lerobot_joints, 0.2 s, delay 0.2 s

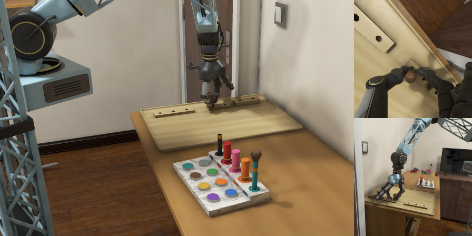R joints 29 57 34 103 -54 32 18, 740 -34 43, 8 4 -100, 94 34 9, 22, tips 0 -24 176, 30 124 157, 0 21 178, -30 122 160. Torso joints 610. Camera -374 -1220 690, 56 72 -41, 78 -63 -4
{"j1.pos": 29.3, "j2.pos": 57.2, "j3.pos": 34.3, "j4.pos": 102.8, "j5.pos": -53.9, "j6.pos": 32.1, "j7.pos": 18.3, "grip.pos": 15, "thumb_x.pos": 0.0, "thumb_y.pos": -24.3, "thumb_z.pos": 175.9, "index_x.pos": 30.3, "index_y.pos": 124.4, "index_z.pos": 157.2, "middle_x.pos": 0.0, "middle_y.pos": 21.3, "middle_z.pos": 178.2, "ring_x.pos": -30.3, "ring_y.pos": 121.8, "ring_z.pos": 159.6, "t1.pos": 609.9}

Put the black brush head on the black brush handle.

{"j1.pos": 29.4, "j2.pos": 57.2, "j3.pos": 34.3, "j4.pos": 102.8, "j5.pos": -53.9, "j6.pos": 32.1, "j7.pos": 18.2, "grip.pos": 0, "thumb_x.pos": 0.0, "thumb_y.pos": -16.3, "thumb_z.pos": 175.9, "index_x.pos": 30.3, "index_y.pos": 124.0, "index_z.pos": 157.8, "middle_x.pos": 0.0, "middle_y.pos": 13.3, "middle_z.pos": 178.2, "ring_x.pos": -30.3, "ring_y.pos": 124.4, "ring_z.pos": 157.3, "t1.pos": 609.9}
